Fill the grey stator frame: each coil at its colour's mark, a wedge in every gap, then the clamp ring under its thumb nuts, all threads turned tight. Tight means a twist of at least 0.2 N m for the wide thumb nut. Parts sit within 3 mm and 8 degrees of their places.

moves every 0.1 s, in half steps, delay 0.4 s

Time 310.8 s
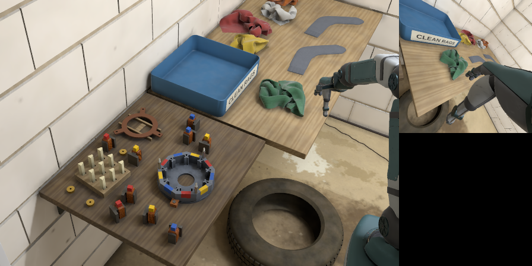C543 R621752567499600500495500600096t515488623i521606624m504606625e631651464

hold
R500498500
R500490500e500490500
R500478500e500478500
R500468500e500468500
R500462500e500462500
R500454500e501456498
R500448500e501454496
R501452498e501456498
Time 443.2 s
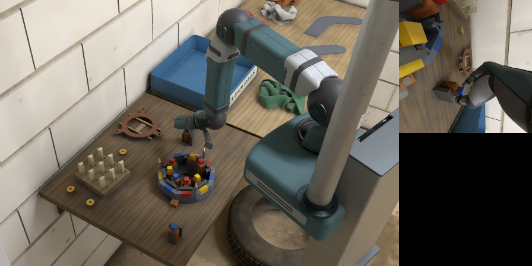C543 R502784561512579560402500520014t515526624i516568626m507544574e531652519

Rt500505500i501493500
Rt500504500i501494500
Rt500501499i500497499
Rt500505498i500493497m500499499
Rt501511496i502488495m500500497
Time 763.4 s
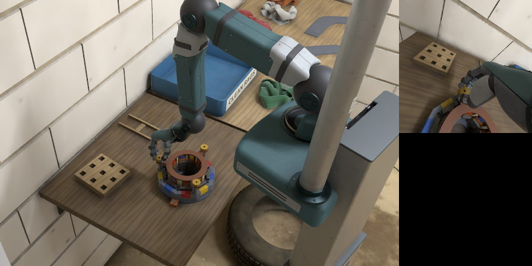C543 R479777515489598483434506575014t510532623i525557625m505566625e507636505

R529470515502502499500t502505499i500497499m500497499
R553454524505502497500t499498500i501500500m500501500
R590460534508504494500t496493500i500500499m500505500
R611482542513504491500t498485501i500513500m500512501
R618498546516504490500t502489501i499513500m501506500
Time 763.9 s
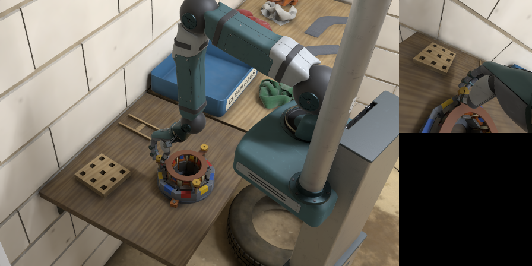C543 R480776515489598483434506575015t512532623i525559625m505566625e507636505

R613506547516504488500t503493501
R599520538514506489500t503497501
R577530529509506492500
R543526517
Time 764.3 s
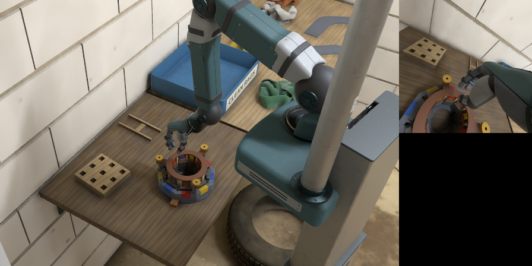C543 R496769521492599489436503577022t511529623i525562625m505569625e515629512

R518516510503502497500
R505510504
R501506502
hold
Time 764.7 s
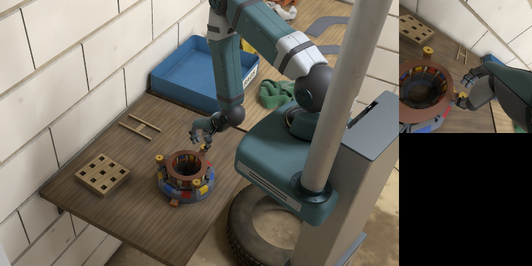C543 R516773529499600499439500579035t514522624i524572625m506572625e525634524

hold
hold
hold
hold
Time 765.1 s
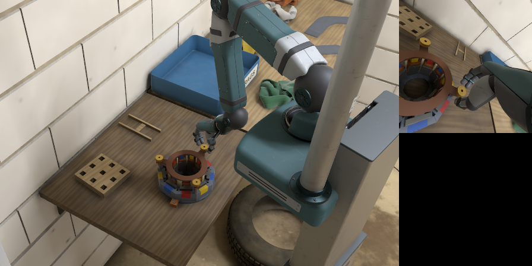C543 R518776530500600500439500580035t514521624i524572625m506572625e526637526

R477502501500494500500
R455504505500490500500
R452504519
R467500534t501502500
R489498543500504500500
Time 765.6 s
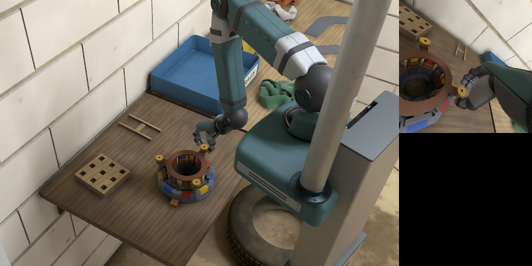C543 R518776530500600500439500579035t514521624i524572625m506572625e526637526

R508500544500508500500t497506499
R526500531500510500500t492506499
R540500514500510500500t490503500
R540500491t490499500
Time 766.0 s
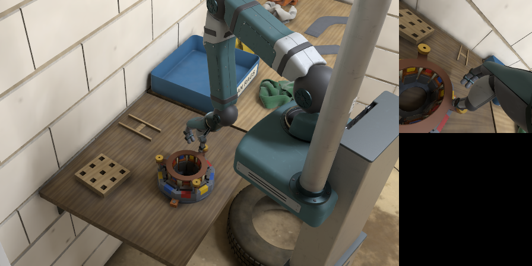C543 R510776535500600500436500577040t520517625i524572625m506572625e524636524

R529502473t493496501
R507502464500496500500t496495501
R488500465500492500500t499495501
R473500473500488500500t503496501
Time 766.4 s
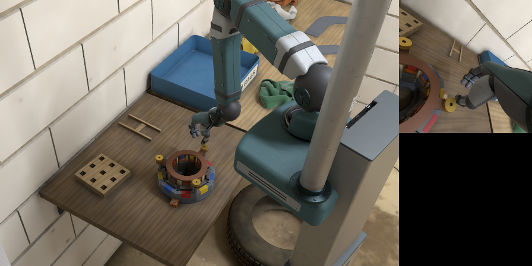C543 R515776540500600499442500582030t516526623i524572625m506572625e528636527

R463500485500488500500t508498501
R463500505t511502500
R469498526t511507500
R487498542501506502500t508512499
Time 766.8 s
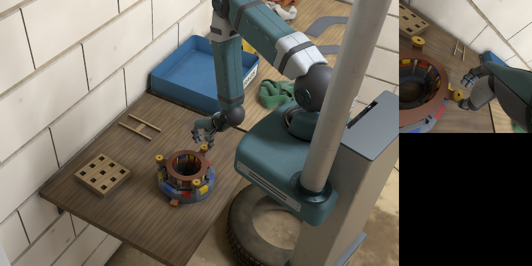C543 R516776533500600500439501579037t505520624i524572625m506572625e527637526

R505498547501510502500t504517499
R520498537501512502500t498522498
R530498526502510501500t492527498
R531498507502506501500t485530498
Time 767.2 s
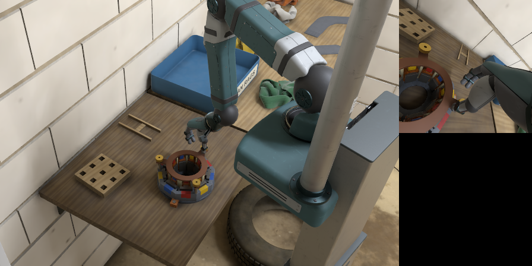C543 R510777534501600499436501577049t517507625i524572625m506572625e524636524

R524498490t479532497
R511498472502494501500t476531496
R498498458502490501500t486529494
R492500464502492501500t495518495
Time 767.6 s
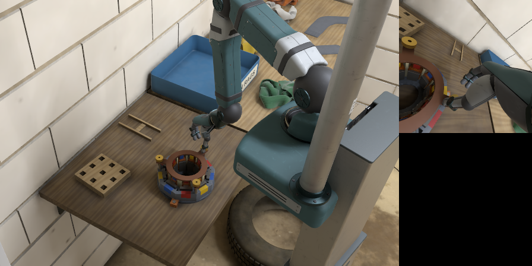C543 R516777538500600499443501582050t538507623i524572625m506572625e528636527

R493498483500496500500t500509497
Rt503504499
R498498501t505501500
Rt506499501
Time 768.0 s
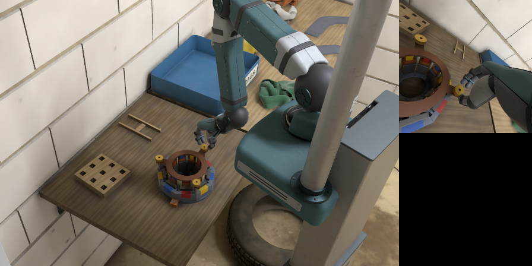C543 R519777531500600500440500580023t508534621i524572625m506572625e527638527

Rt507497502
R499500502t509495502
Rt510494502
Rt508494501
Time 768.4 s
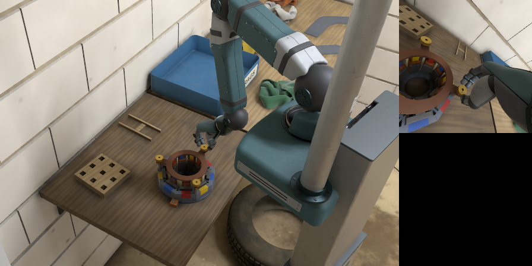C543 R518776530500600500439500579023t506534621i524572625m506572625e526638526

R500496500t503494501
R500492500t498495500
R500486500t497496500
R500482500t497498500
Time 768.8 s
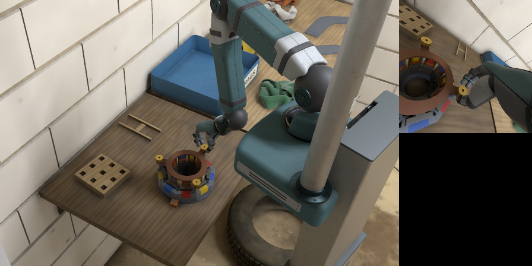C543 R518776530500600500439500579029t516528623i524572625m506572625e526638526

R500482500
R500488500
hold
hold
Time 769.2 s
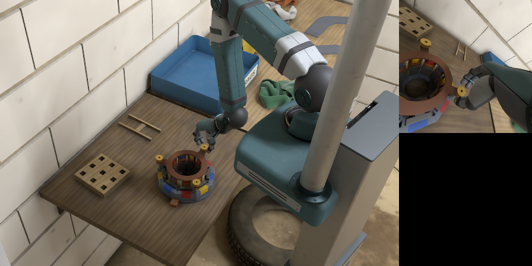C543 R518774530500600500439500579035t516522624i524572625m506572625e526636526

hold
R500504500497500497500
R499506502492500493500
R499510502
R500514500
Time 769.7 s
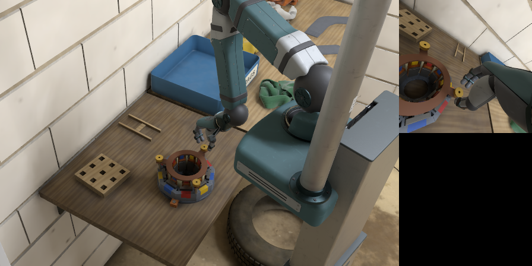C543 R518772530500600500439500579035t515521624i524572625m506572625e527633525

R501514498
R500510500
hold
hold
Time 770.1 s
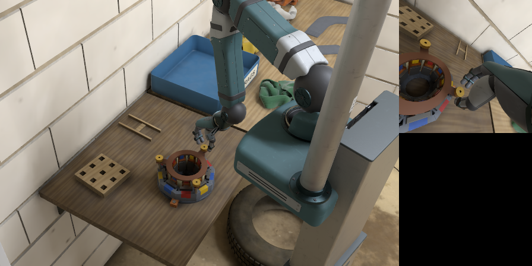C543 R518774530503600496439505579035t515522624i524572625m506572625e527633525

hold
hold
hold
R501500498505490497500t500503500i499499500m500499500
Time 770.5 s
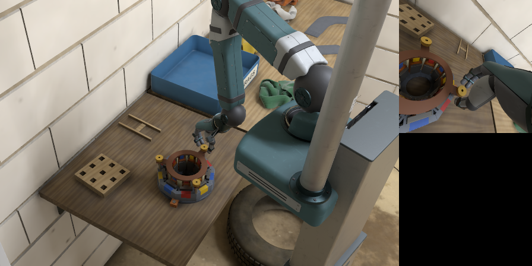C543 R518776530503600496439505579035t515522624i524572625m506572625e526635525

R499502498511480493500t501514497i499494499m500494498
R497504495518468489500t501505499i499498500m500497499
R496504493525460487500t501516496i499492499m500492498
R496504493524466490500t500499501i500501501m500500501
R497502495516476494500t500508499i500496500m500497500
R499502498509488497500t502519494i499492498m500492497
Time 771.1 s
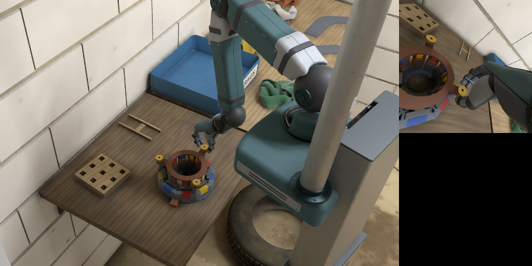C543 R518776530507600502432503573025t515529623i523569625m506569624e526636525

Rt503527489i499487496m499487495
R499500502502498501500
Rt502527488i498486495m499484494
R498500501500498500500
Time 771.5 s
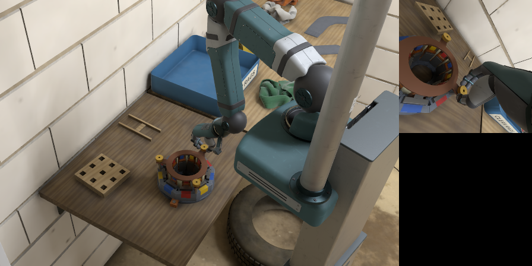C543 R518776529511598518418499557020t516531623i523566625m506567624e523639524

Rm500484494
R499500502500498500500t501528488
hold
R499500502499502502500
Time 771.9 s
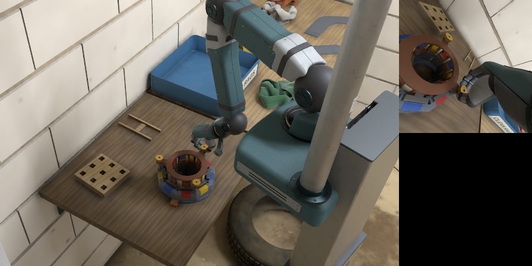C543 R518777529511597520417498555016t517534622i523564624m505566624e523640524

R499500504497506503500
R501500504492512506500
R501500504489518507500
R501500504489520509500
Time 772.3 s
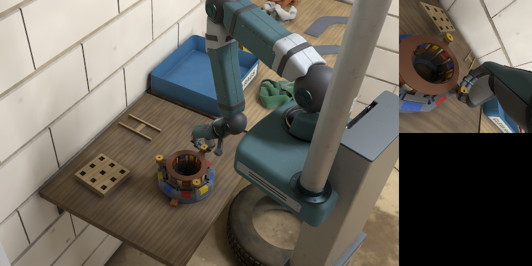C543 R518777529511597520416499555016t517533623i523564624m506566625e523640524

R502500507489522509500
R502500507488522511500
R503500505490522512500
R503500505490522512500
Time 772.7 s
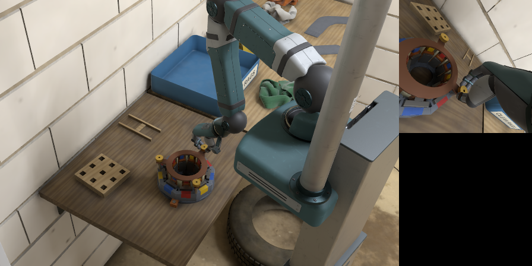C543 R518777529509599513422499562016t517533623i523564624m506566624e524639524

R503500505490522512500
R505500506490522512500
R505502506490522512500t500528487i499488496
R505502506492522512500
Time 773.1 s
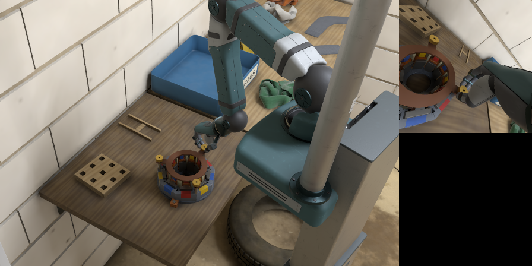C543 R518776529503600505432498574016t517533623i523564624m506565624e525639525

R505500504492524514500
R505500504492522514500
R505502504492522514500
R505502504494522513500
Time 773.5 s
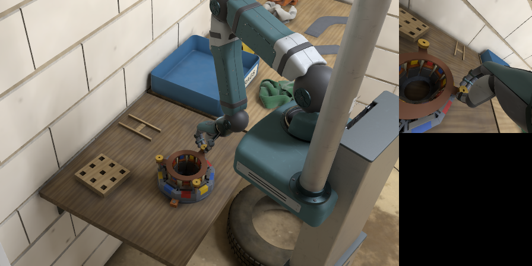C543 R518777530495600499445498583016t518533623i524564624m506565624e526639526

R505502504494520513500t498529487
R505500504495516511500
R505500504498512508500
R503500503499506504500
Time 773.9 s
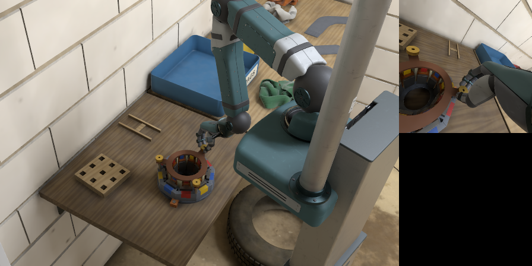C543 R518777530485599495458498591016t518533623i524563624m506565624e527640527

R503500503
hold
hold
R501500502500500500500
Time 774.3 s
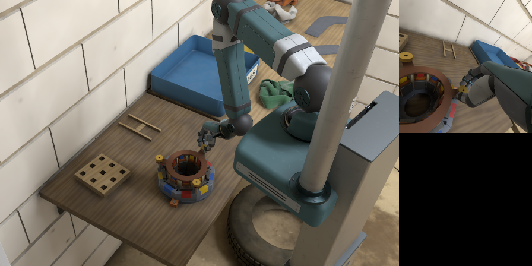C543 R518777530478597494467498594016t518533623i524564624m506565624e528642528

hold
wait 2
Rt498518493i498493498m500491496
Rt500503499i500499500m500498500
Rt500498500i500502500m500502500
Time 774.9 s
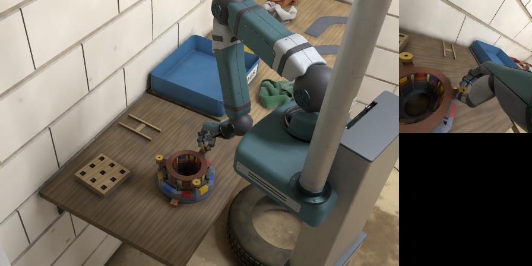C543 R518777530478597494467498594016t517533623i524563624m506565624e528642528

R502500501t500497500i500504500m500504500
hold
Rm500502500
Ri500499500m500499500
R502500501m500498500
R501500502500502500500
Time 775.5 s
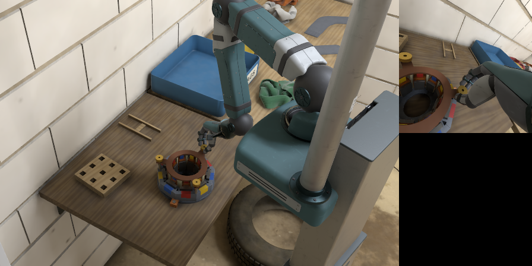C543 R518777530478597494467498594023t518529623i524567625m506567624e528642528

hold
R500500500501498498500
R500500500502490492500
R496500499507476483500
R494500498515456471500
R493500496521442465500
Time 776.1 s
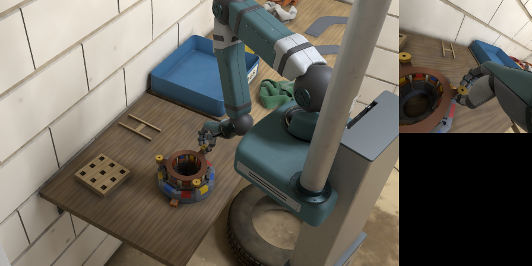C543 R518777530477597494468498595023t518528623i524567625m506567624e528642528

R492500491527436464500
R492500491528442471500
R495500494521458479500
R497500495514474488500t497501501i500497500m500503501
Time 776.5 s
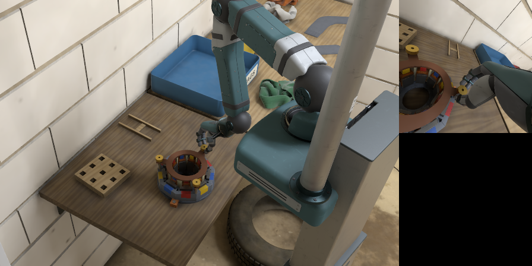C543 R518777530490599497451498587023t518528623i524567625m506567624e527640527

R499500498508488494500
R501500498502496499500t498502501i500497501
R500500500t499504501i499502501
R500500500500498500500t500503499i499500500m500499500
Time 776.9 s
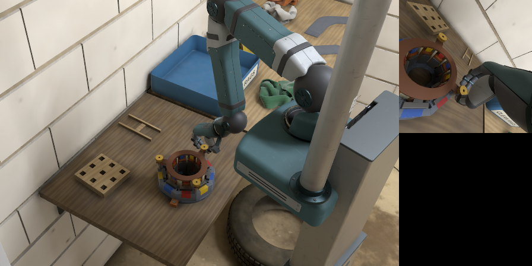C543 R518777530509598515421498561023t518528623i524566625m506567624e524639524

Rt501511497i499495498m500495499
R500500500501498498500t501515495i499492498m500493498
Ri499493498
Rt502518494i499490498m500493498
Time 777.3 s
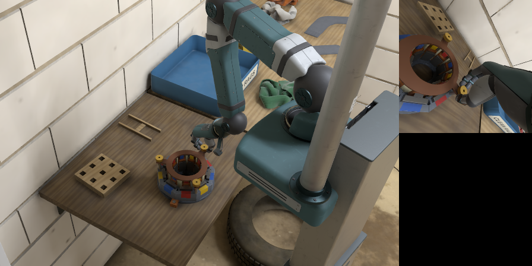C543 R518777529511598519417498556023t515530625i524565626m506570625e523640524

R499500502499502502500t502521492i498489496m500491497
R499500502497506503500t502522492
R499498502494512507500t503524491i498488496m499490497
R501498504491516508500t503525490m499490496
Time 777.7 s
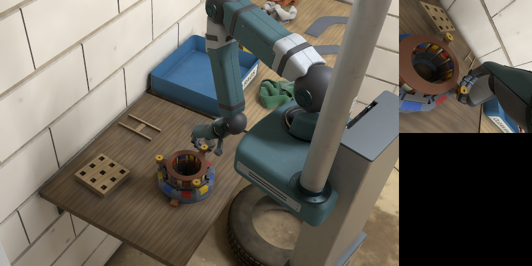C543 R518777529512597520416499555019t515532624i524564625m506567624e523640524

R501498504489516507500t504529488i498486496m499488496
R501498504489516507500t505531486i497485495m500487495
R503500505491518508500
R503500505491518508500t504531486m500486494
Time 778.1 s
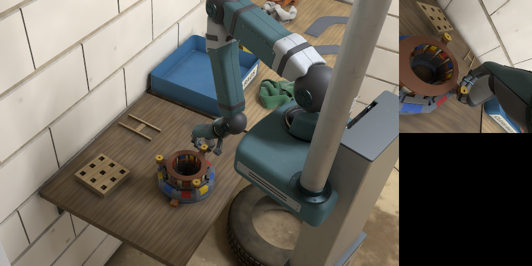C543 R518777529510598517419498558017t515532624i524563625m506566624e523640524

R503500505491518508500t503530486
R503500505491518508500
R503500505493518508500
R503500505493518510500
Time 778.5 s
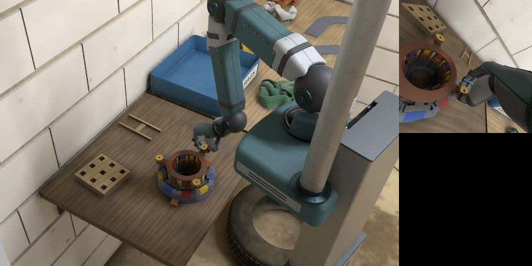C543 R518777529506599509427498568016t516533624i524563625m506566624e524639525

R505500506493518510500
R505500506493518510500
R505500506493518510500
R505500506493518510500
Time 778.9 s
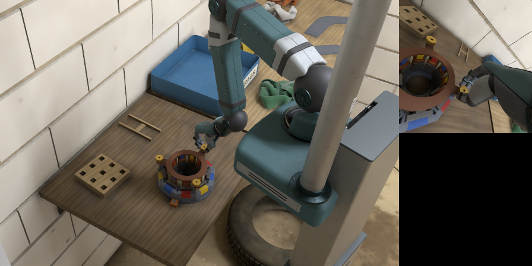C543 R518777529501600503436499577016t516533624i524563625m507566624e525639526

R505500504495518511500
R505500504495518511500
R505500504495518511500
R505500504495516511500t500530486m499488495
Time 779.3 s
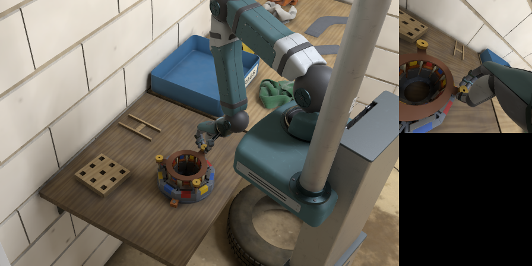C543 R518777530494600498446498584016t517533624i524563625m507565624e526639526

R505500504495516511500
R505498504495516509500
R505498504498512508500
R505500504498508506500
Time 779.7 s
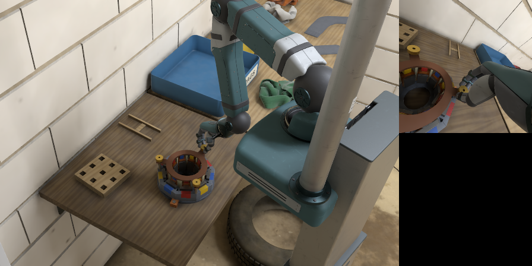C543 R518777530486599495457498590016t517533624i524563625m507565624e527641527

hold
hold
R502500501500500500500
hold
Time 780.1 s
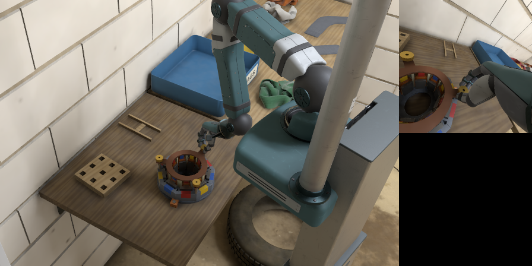C543 R518777530479598494466498594016t516533624i524563625m507565623e527642528

hold
hold
Rt501528488m499488496
Rt500514495i499493497m500494498
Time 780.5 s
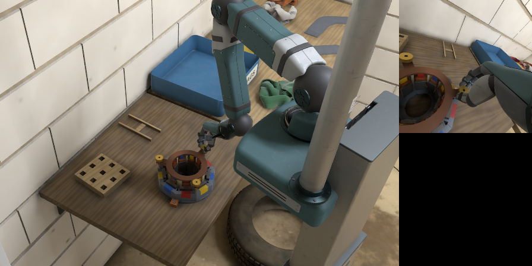C543 R518777530477597494467498594016t516533624i524563625m507566623e527643528

Rt500499500i500501500m501500500
Rt500498500i500503500m500502500
Rt500496500i500504500m500504500
Ri500504500m500504500
Rm500502500
R500500500t500497500m500499500
Rt499497500m500498501
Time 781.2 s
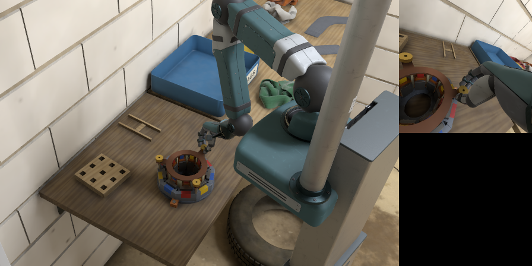C543 R518777530477597494467498594021t516530624i524565625m507567624e527642528

R502500501m500499501
R503500503i500501500m500500501
R503498503500502500500
hold
R500500500501494496500m500501501
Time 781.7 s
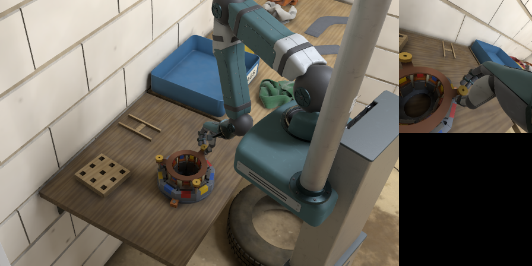C543 R518777530477597494467498595028t516526624i524569625m507568624e528642528

R498500499503486489500
R494498498510470480500
R493498496517450470500
R492500493524440463500
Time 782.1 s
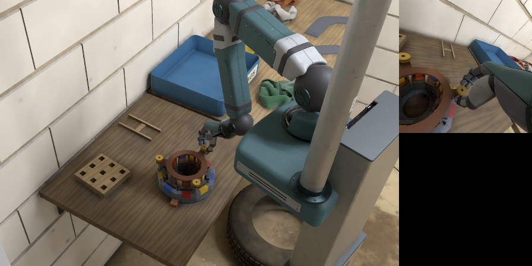C543 R519777530478597494468498595029t515525624i524569625m507569625e528642528

R492500493527436464500
R493500494525446472500
R497500495520462483500i500499500m500498500
R499500496511478491500t500503501i500495500m500494500
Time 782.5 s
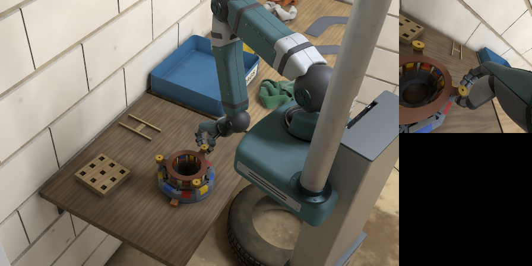C543 R518777530496600500443498582030t515525624i524569625m507570626e527640527

hold
R498500499502498499500t500504500i500495500m500494500
Rt500505500i500495500m500500499
R501500498500498500500t500505500i500495500
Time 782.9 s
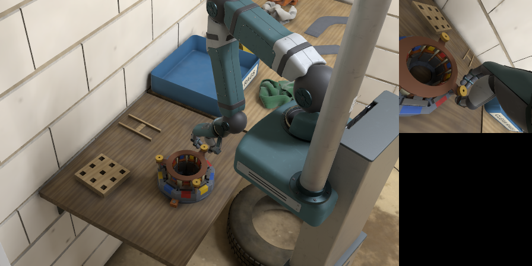C543 R518777530511598518418498558029t515525624i524569625m507569626e524639524

Rt500501500i499499500m499497499
R501500498500498500500t501513496i498493498m499489497
Rt502523491i497488495m499484494
R502500501500500500500t503525490i498487495
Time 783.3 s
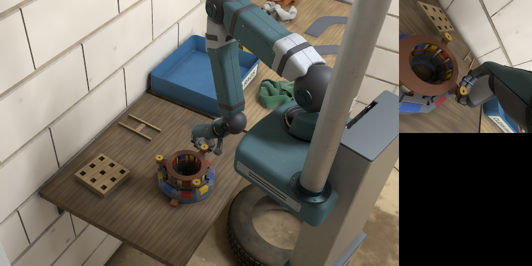C543 R518777530511597519417498556021t515529625i524564626m507566626e523640524

R502500501498504501500t503527489i498486495m499484493
R502500501495508503500t504528488i498485495m499483493
R501498502492512506500t504530487i497485494m499482492
R501498502491516508500t505531486i497484494
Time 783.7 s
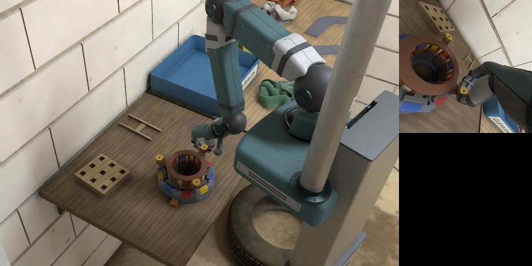C543 R518777529511597520416499555017t515531624i523562625m506564626e523640524

R503500503491516508500
R503500503491516508500
R503498503491518508500
R503498503491518508500
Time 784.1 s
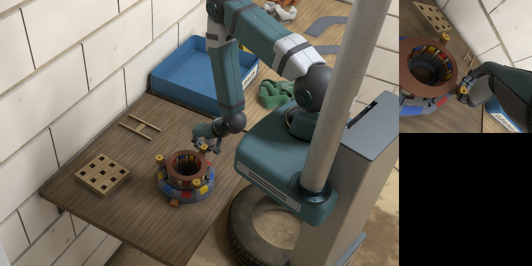C543 R518777529510598515420499560016t514531624i524562625m505564625e523639524

R503500503491518508500
R503500503491518508500
R503500503491518508500
R503500503493518510500
